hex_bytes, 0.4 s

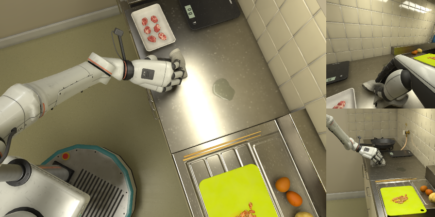R 30 828 374, 42 77 49, 88 -22 -41, 13, tips 22 44 177, 30 77 179, 6 79 179, -17 87 173, -39 83 156. Camera 873, -1 97 23, 100 1 0

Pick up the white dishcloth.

84783E7B6800800800FFF8008008008017C77F97FD7B68067F78108017FE7A77F5
